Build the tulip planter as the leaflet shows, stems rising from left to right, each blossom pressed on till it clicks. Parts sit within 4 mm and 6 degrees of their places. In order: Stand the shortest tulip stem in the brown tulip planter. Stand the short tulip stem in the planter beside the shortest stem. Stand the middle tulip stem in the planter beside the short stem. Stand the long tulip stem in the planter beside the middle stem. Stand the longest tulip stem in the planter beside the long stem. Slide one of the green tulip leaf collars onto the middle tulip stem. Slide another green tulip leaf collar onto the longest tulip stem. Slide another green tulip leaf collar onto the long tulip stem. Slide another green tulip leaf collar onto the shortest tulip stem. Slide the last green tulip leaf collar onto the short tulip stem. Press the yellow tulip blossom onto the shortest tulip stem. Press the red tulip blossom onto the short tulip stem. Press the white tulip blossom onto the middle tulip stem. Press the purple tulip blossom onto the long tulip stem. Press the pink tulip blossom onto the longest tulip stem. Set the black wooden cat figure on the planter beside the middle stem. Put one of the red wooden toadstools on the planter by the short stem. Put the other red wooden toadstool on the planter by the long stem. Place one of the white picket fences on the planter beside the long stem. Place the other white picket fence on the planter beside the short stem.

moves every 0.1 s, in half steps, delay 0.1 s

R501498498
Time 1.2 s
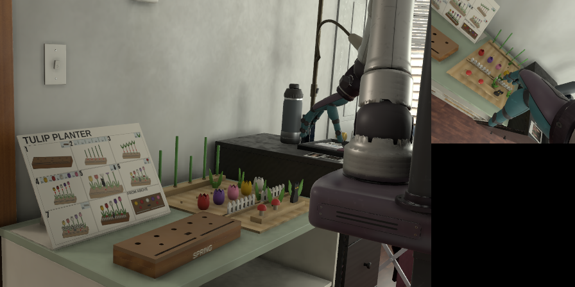C510 R580559625500600500416500554096t515488623i521606624m504606625r487607622l472604602e596456542

R491490497500502500500
R476476496497506501500
R446464492494516504500
R413458489491526507500
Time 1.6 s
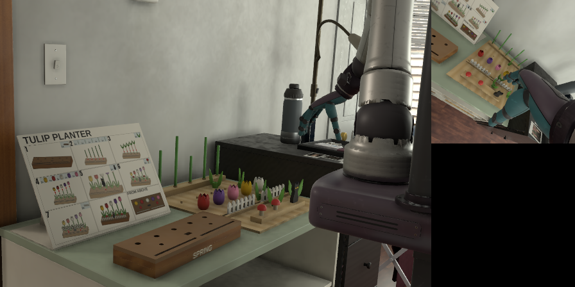C510 R576556624499600499418500557096t515488623i521606624m504606625r487607622l472604602e595455540

R385460483490534509500
R371466482490536511500
R365472480490536511500
R365478480490536511500
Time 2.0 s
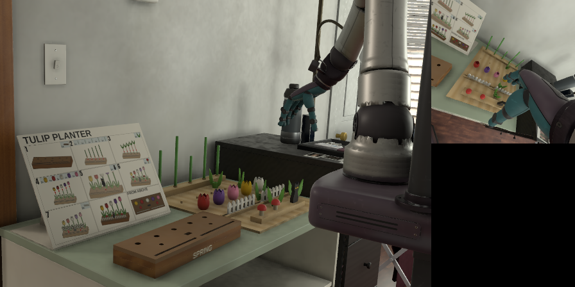C510 R556551621493599493431500572096t515488623i521606624m504606625r487607622l472604602e587452534

R364480478490536511500
R366482478492536512500
R366482478493538514500
R367482479493538514500
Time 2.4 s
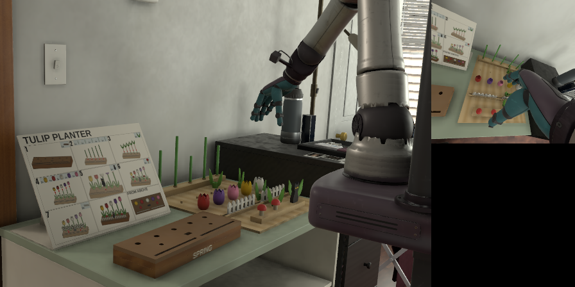C510 R529547618483598490450500587096t515488623i521606624m504606625r487607622l472604602e580451530

R384482481493532513500
R406484484497522509500
R440488490
hold
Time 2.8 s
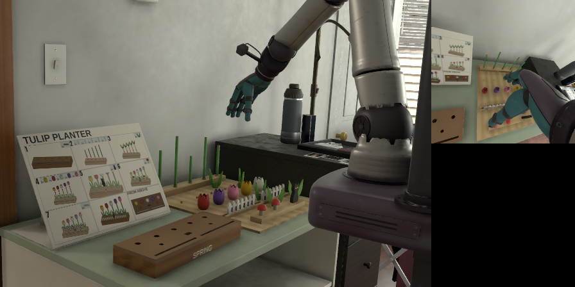C510 R515545615477597490461500592096t515488623i521606624m504606625r487607622l472604602e574451528

R492496497499502502500
R501498498
hold
hold
hold
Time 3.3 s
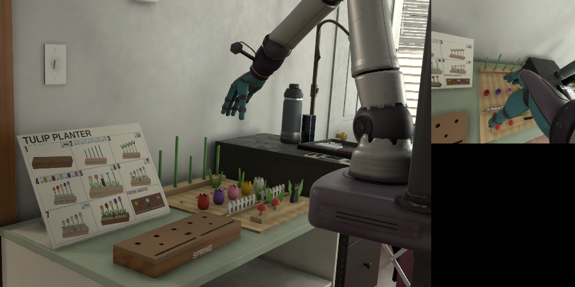C510 R513545615476597490462500592096t515488623i521606624m504606625r487607622l472604602e573451528

hold
hold
R505498498
hold
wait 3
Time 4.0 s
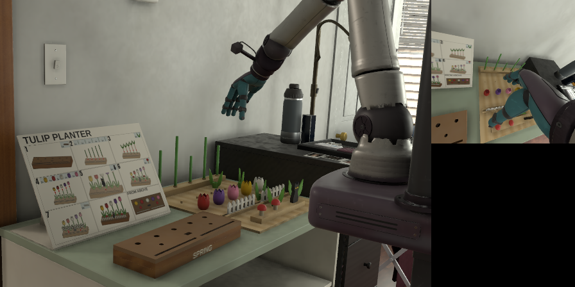C510 R514545615476597490462500592096t515488623i521606624m504606625r487607622l472604602e573451527

B501496499
B502486497
B503472495
B505459493
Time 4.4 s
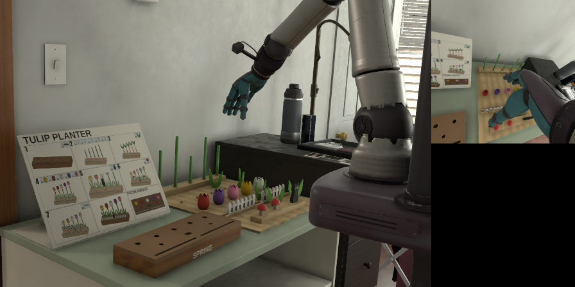C510 R518544622477597491462500593096t515488623i521606624m504606625r487607622l472604602e576451533

B507448490
B507441489
B507437488
B507437488
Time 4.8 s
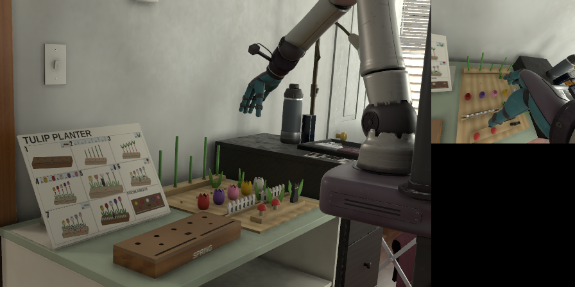C510 R531545645476597491465500594096t515488623i521606624m504606625r487607622l472604602e588451555

B507441488
B507448490
R499498496 B506457492
B504469494
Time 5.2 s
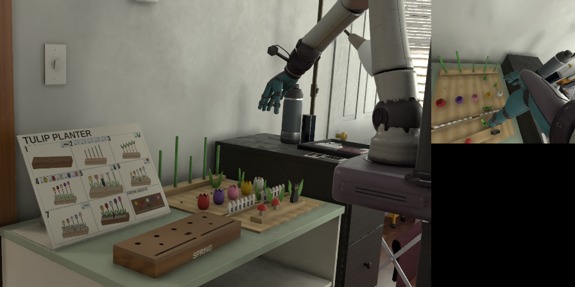C510 R546545668476597491468500595096t515488623i521606624m504606625r487607622l472604602e599451576

B502483497
hold
hold
hold
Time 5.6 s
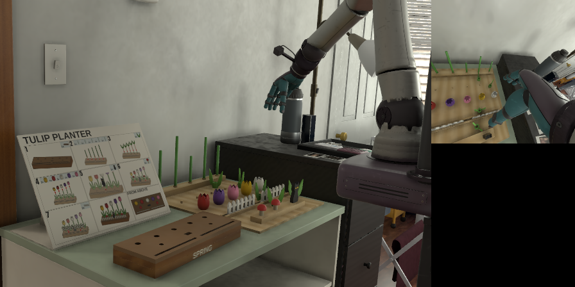C510 R548544671476597492468500595096t515488623i521606624m504606625r487607622l472604602e602451579

hold
hold
hold
hold
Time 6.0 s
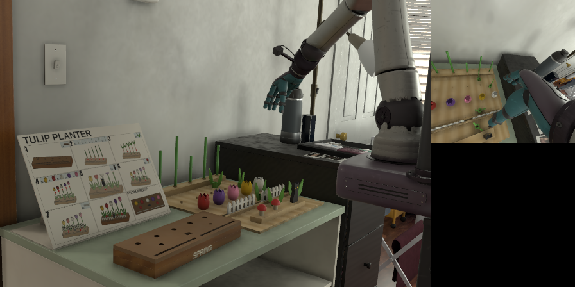C510 R548545671476597492468500595096t515488623i521606624m504606625r487607622l472604602e602451579

hold
R503502499
R503514499e500516500
R503532499e500532500
R501550498e499548502
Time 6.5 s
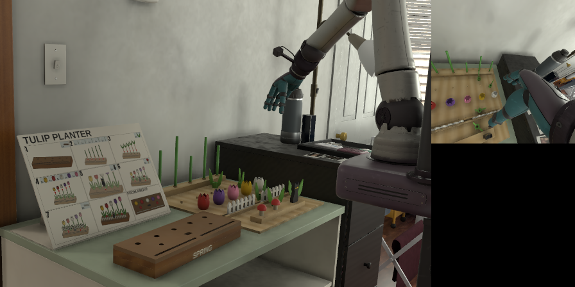C510 R548548671476597492468500595096t515488623i521606624m504606625r487607622l472604602e602453580

R501562498e498554506
R501560498e499554504
R503556499e499554502
R503552499e502554501
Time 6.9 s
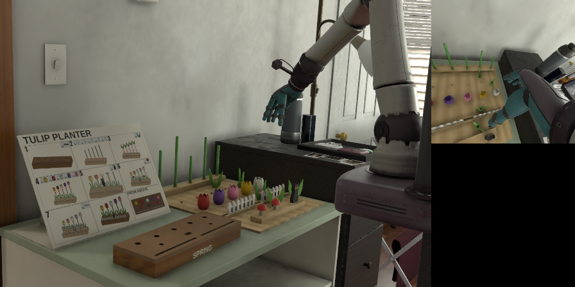C510 R548557671476597492468500595096t515488623i521606624m504606625r487607622l472604602e601462580

R503550499e501554498
R503550499e500554500
R503548499e501552498
R503538499e502550494
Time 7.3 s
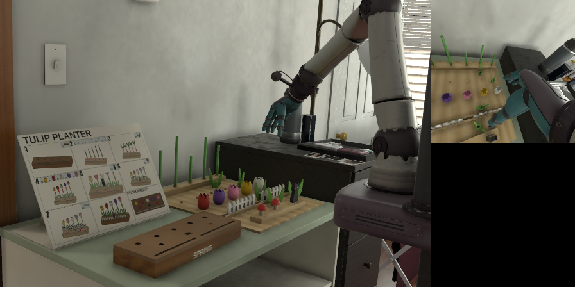C510 R548567671476597492468500595096t515488623i521606624m504606625r487607622l472604602e601471580

R503522499e502536494
hold
hold
hold
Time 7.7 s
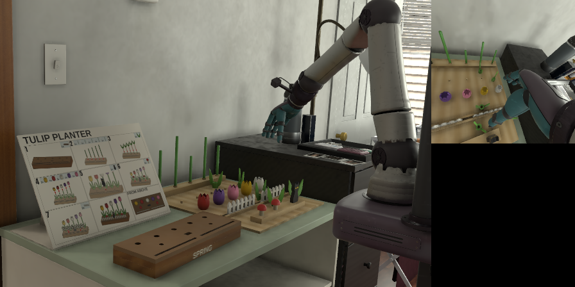C510 R548569671476597492468500595096t515488623i521606624m504606625r487607622l472604602e602476579

R501502498
Ri499500500m500495500r500499500
Ri497500500m500471496r500482501l500495503
Ri495500500m501447477r501452490l503467506
Rm502448460r502438461l507440489
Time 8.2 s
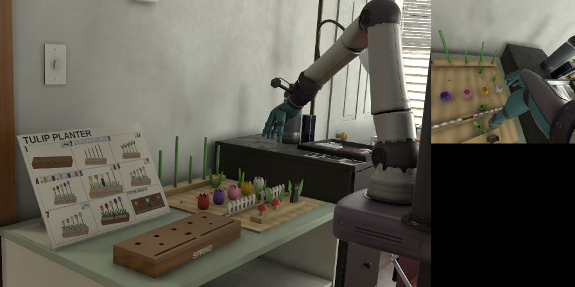C510 R548569671476597492468500595087t515488623i518605624m504574619r488583622l473593607e602476579

Ri497500500m502470456r502458450l507444460
Rr501484463l502472455
Rm500499489r501498481
Rm500500497l500502491
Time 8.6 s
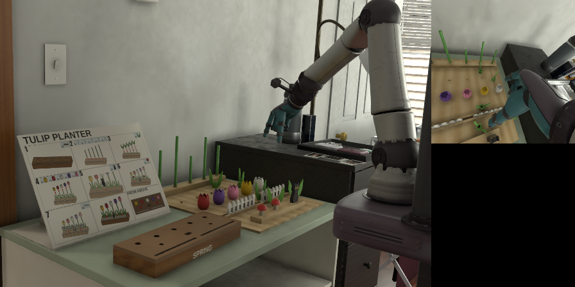C510 R548569671476597492468500595072t515488623i515605624m506544575r490540569l478539563e602476579

R500500500t500504501i500493501r500500495l501500496
R487504506t500512501i500484501
R468510512499502502500t500514501i500485501
R447516519499504502500t500513500i500487500
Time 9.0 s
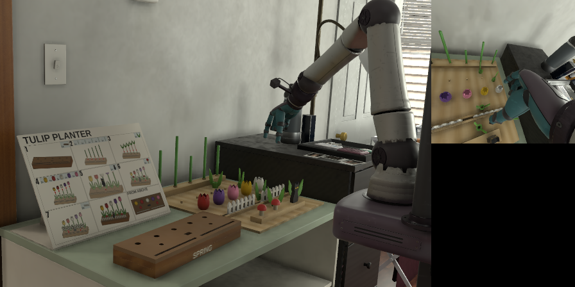C510 R546570672476597492469500595054t515499624i515591625m506544575r490540566l479539560e600476581

R431520527499508502500t500512500i500487500
R424520530499510504500t500513500i500488500
R419520531501510504500t500513500i500488500
R421520532501510504500t500511500i500488500
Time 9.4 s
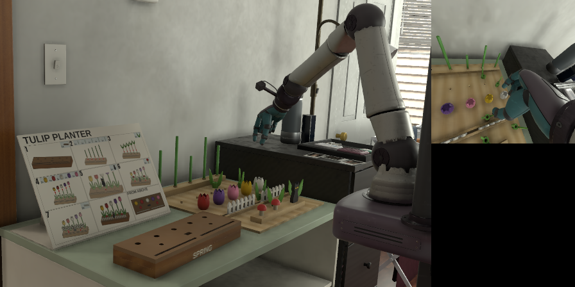C510 R532574678473596492474501597028t515516624i515574625m506544575r490540566l479539560e592480587

R421522532501510504500t500509500i500489500
R423526532501512504500t500509500i500495500
R425532533500512506500
R427536534500512506500t500507498i501490497m500500499r500500499l500500499
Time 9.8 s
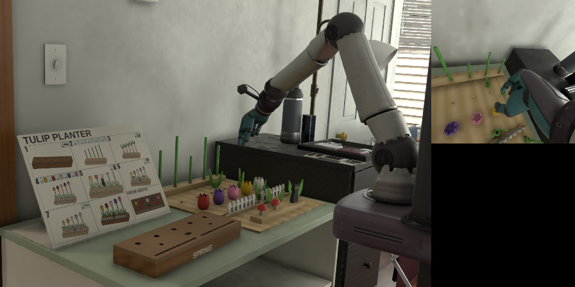C510 R520578683471595494479500598015t515525624i515567625m506544574r490540566l479539560e580486591

R429538534500510506500t500502500i500498500m500499500r500501500
R429542534501510504500t501509498i501492498m500500499
R431546533501510504500t502522493i503482493m500500497r500501498l501501498
R433550529501510504500t500501500i500499500m500500501r500500501l501500500
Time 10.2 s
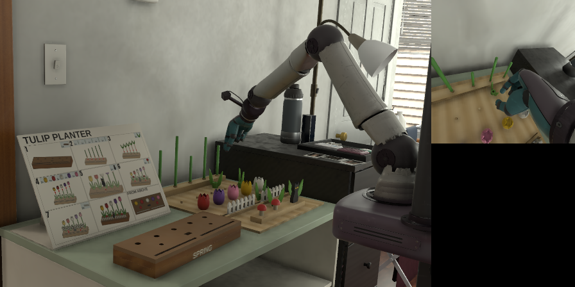C510 R508585689468595495485500599000t516537622i517554622m506544573r490541565l479539559e569495596

R435552528501510504500t499493502i498510503m500500501l500500501
R438554527501510504500t499490503m500500502
R436554526501510504500
R440552521
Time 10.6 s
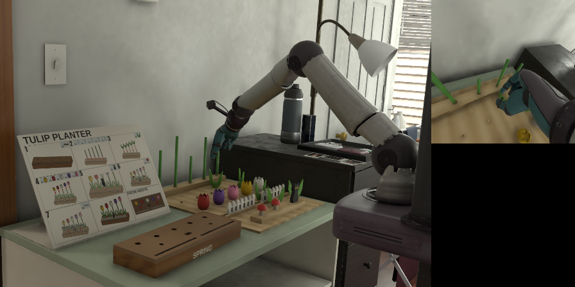C510 R497594694466594497491500600008t515530624i515563625m506544574r490540566l478539560e558506599

R442548516501506503500
R454536509501504503500
R467524503
R481512500
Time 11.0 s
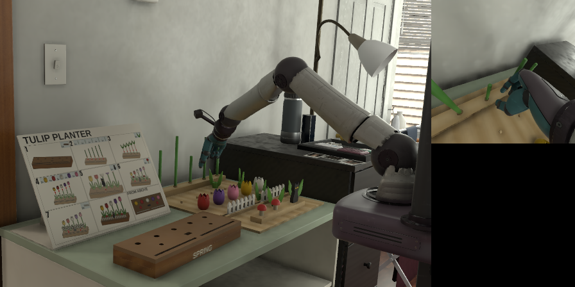C510 R488601696464593498494500600009t515529624i515564625m506544575r490540567l478539560e551516601

R490506499
hold
hold
hold
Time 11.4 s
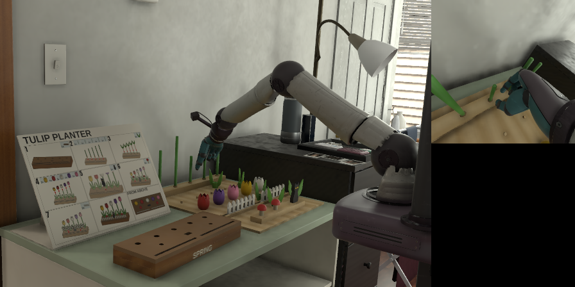C510 R486602696464593498494500600009t515529624i515564625m506544575r490540567l478539560e550517601

R490506499
R480514497
R472520496
R472520496
R480512497
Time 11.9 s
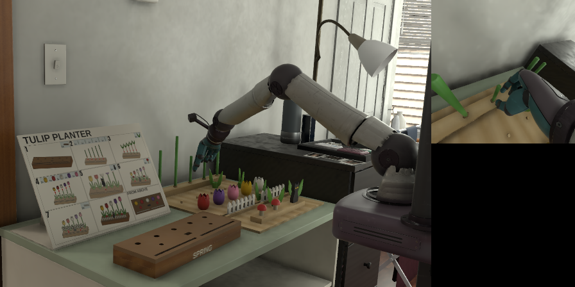C510 R483605696464593498494500600009t515529624i515564625m506544575r490540567l478539560e548521601

hold
hold
hold
Rt499504500i500496500
hold
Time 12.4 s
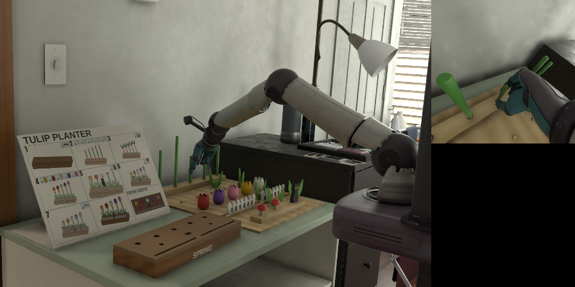C510 R481606696464593498494500600008t515530624i515563625m506544574r490540567l478539560e547523601

Rt500504500i501496500
Rt500504500i500496500
Ri500496500
Rt500503500i500496500
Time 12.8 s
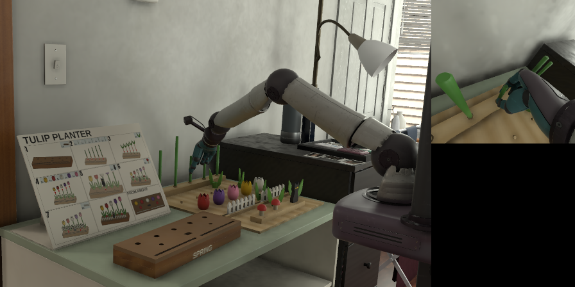C510 R481606696464593498494500600001t515535624i516559625m506544574r490540567l478539560e547523601

Rt501500500i500499500
Rt501506498i501494498m500500499r500500498l501500499
Rt501511496i502489496m500500497r500500497l501500497
Rt501514495i502487495r500500497
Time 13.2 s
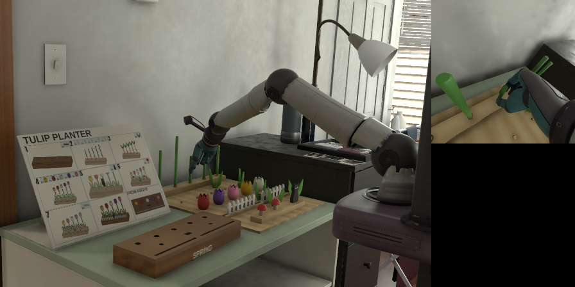C510 R481606696464593498494500600000t515536624i516557625m506544573r490540565l479539559e547523601

R502496501m500500497r500500497l501500497
R502486501i502487495m500500497r500500497
R502474501m500500497r500500497l501500498
R503464499m500500497r500500497l500500498
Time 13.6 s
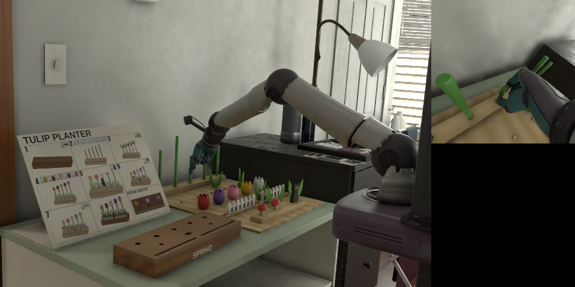C510 R481605696464593498494500600000t515537624i516556625m506544570r490540562l479539556e547522601

R503460499
R503470499m500500497r500501497l500500498
hold
Rm500500497r500501498l500501498
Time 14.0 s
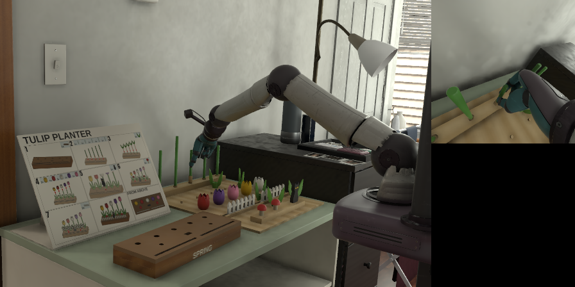C510 R481600696464593498494500600000t515537624i516556625m507544567r490541558l479539553e548520600

hold
Rm500500497r500501499l500501499
hold
R500494487
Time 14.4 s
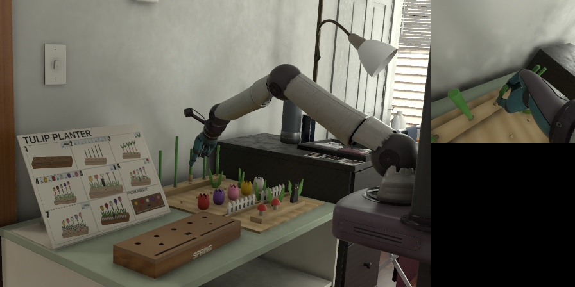C510 R481599696464593498494500600000t515537624i516556625m507544563r490542557l478540552e548520600

R498488470m500501499r499501499l500501499
R494480439
R488476407
R486476383
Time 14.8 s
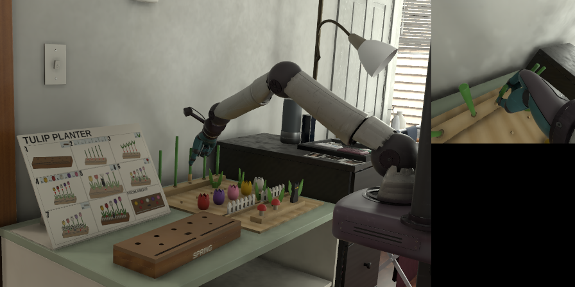C510 R480598690464593498494500600000t515537624i516556625m507545562r490543556l478541551e547514593

R485478368
R484482363
R482482362
R482484362
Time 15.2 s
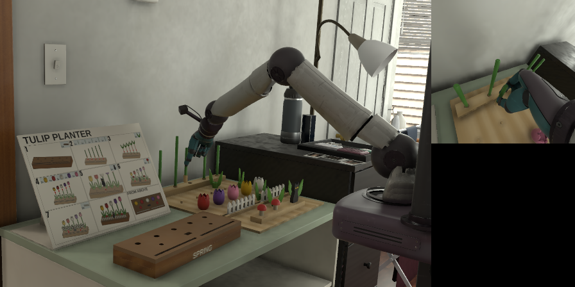C510 R477594668464593498494500600000t515537624i516556625m507545562r490543556l478541551e546506574

R482484362
R482484362500498500500
R482484362
R482484362500498500500
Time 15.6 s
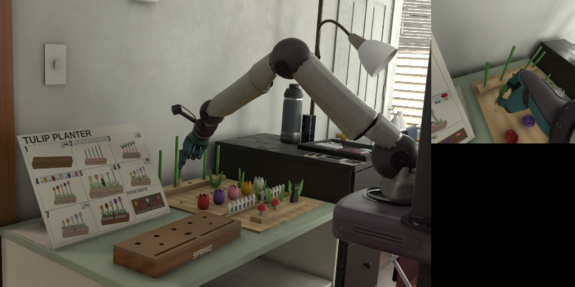C510 R473592644464593498493499600000t515537624i516556625m507545562r490543556l478541551e546502555

R482486362501498498500
R480488364
R480494364503498499500
R482498362502496501500
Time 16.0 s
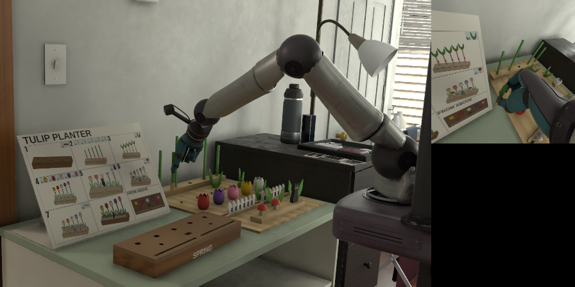C510 R470589621464593498492499600000t515537624i516556625m507545562r490543556l478541551e549503536

R485500361
R487500362
R487500362
R487500362
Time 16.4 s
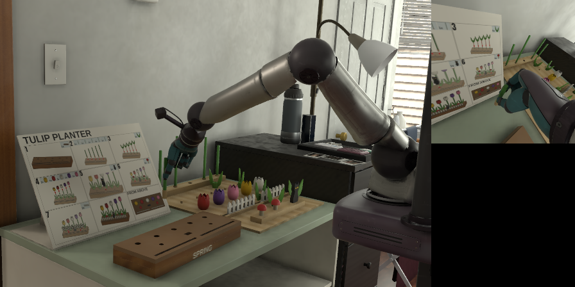C510 R467590598464593499491498600000t515537624i516556625m507545562r490543556l478541551e554506519

R487500362500498500500
R489500361e538536416
R489500361e539538420
R491500361e538538427
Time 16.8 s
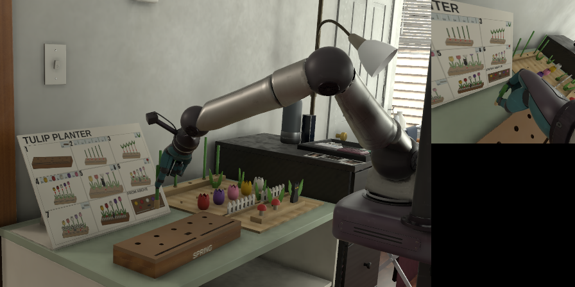C510 R464590571464593498490498599000t515537624i516556625m507545562r490543556l478541551e561511505

R489502361e537536437
R491504363
R489504363
R490504371500498500500
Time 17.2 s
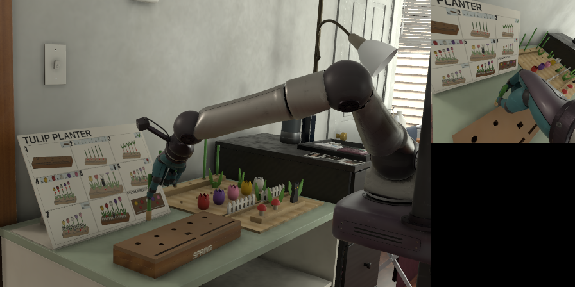C510 R462591551464593498490498599000t515537624i516556625m507545562r490543556l478541551e567517495

R493508387
R496512420
R499516455500500500500
R500518483
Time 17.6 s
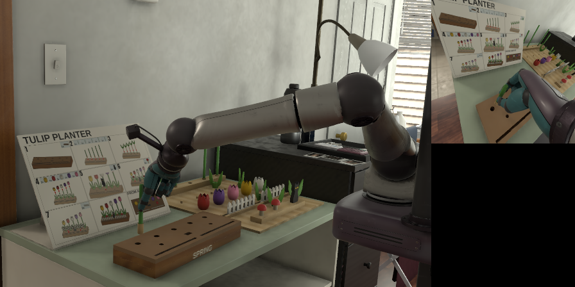C510 R461593532464593499490497599000t515537624i516556625m507545562r490543556l478541551e569522490

R501516496
hold
hold
hold
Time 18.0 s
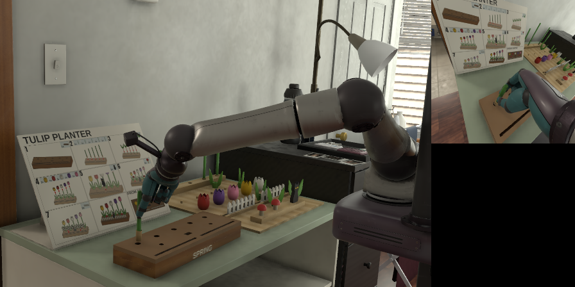C510 R461595531464593499490497599000t515537624i516556625m507545562r490543556l478541551e569523489

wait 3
R501498503
hold
hold
R501500503
R501504503
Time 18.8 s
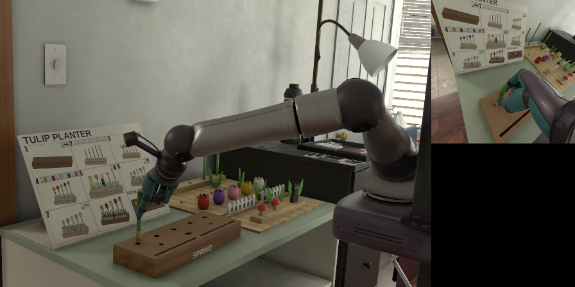C510 R461595532464593499490498599000t515537624i516556625m507545562r490543556l478541551e569523490

R501506503
hold
R501504503
R501508503
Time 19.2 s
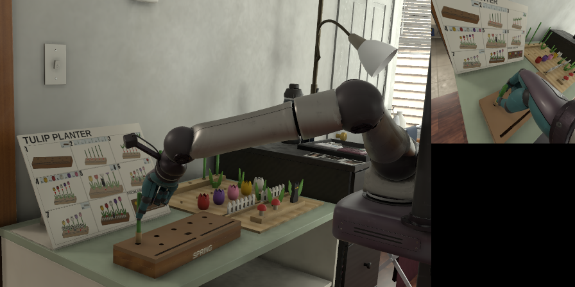C510 R461596532464593499490497599000t515537624i516556625m507545562r490543556l478541551e568524490

R502512501
R502512501
R502512501
R502512501
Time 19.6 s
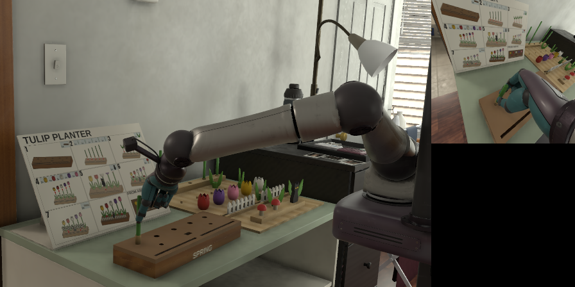C510 R460598532464593499490497599000t515537624i516556625m507545562r490543556l478541551e568525489

R504514501
R504514501
R504514501
R502512501
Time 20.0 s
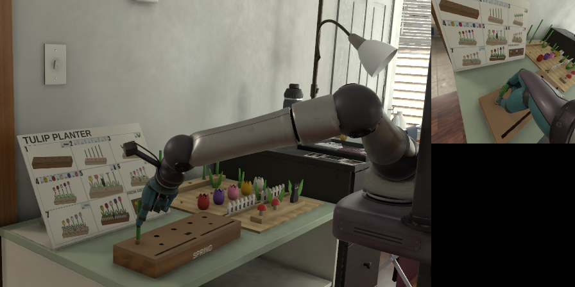C510 R461601532464593499490498599000t515537624i516556625m507545562r490543556l478541551e567526489

R502512501
R502510501
R502508501
hold
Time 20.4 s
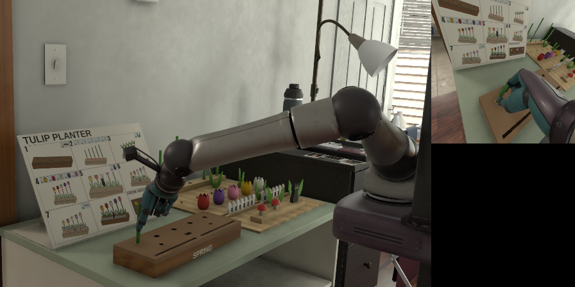C510 R461603532464593499490497599000t515537624i516556625m507545562r490543556l478541551e567527489

hold
Rt502511497
Rt501505499i501494498
Rt500499500i500501500
Rt500498500i500503500
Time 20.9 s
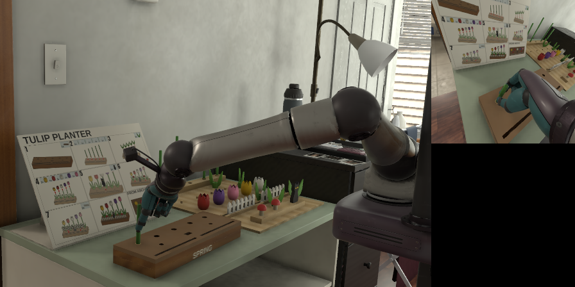C510 R461603532464593499490498599000t515536624i516556625m507545562r490543556l478541551e567527489

Rt500496500i500505500
Rt500495500i499506500m500500502r500498502l500499501
Rm500499507r500498506l501498505
Rm500499505r500500505l501499504
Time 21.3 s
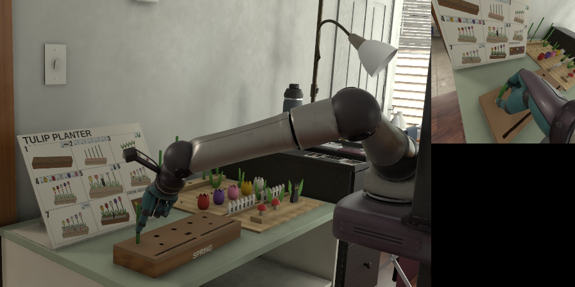C510 R461603532464593499490498599008t515531624i515563625m507545565r490541558l478540553e567527489

R501496503m500499507r500500503l501498504
R513490511m499501504r500500502l500499504
R527482526m499501504r500500502
R540474556m500500502r500500502l500501503
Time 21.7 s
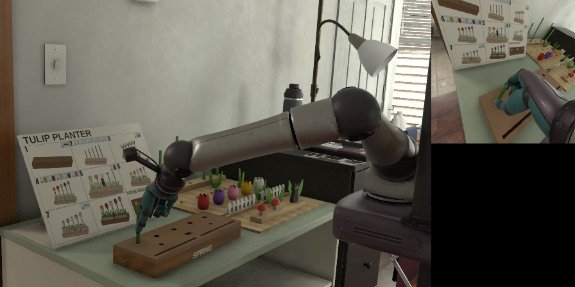C510 R461603533464593499490497599009t515530624i515564625m506544571r490541562l478538557e568526489

R547470589m500500502r500500502
R546472616r500500502l501500501
R543476632m500500502
R538482638r500499501
